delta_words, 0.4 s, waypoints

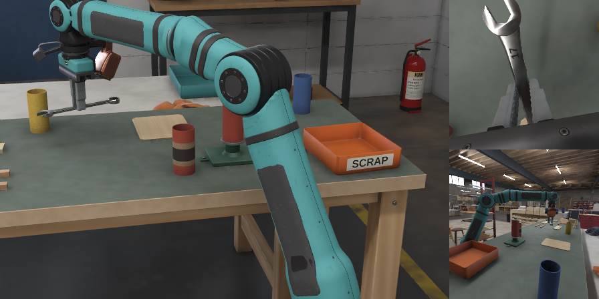R -357 520 1611, 0 100 0, -56 0 83, 17. Camera 1537, 0 37 93, 100 -1 0

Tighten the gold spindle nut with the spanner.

R right 76 up 74 near 2 ccw 36 close 17
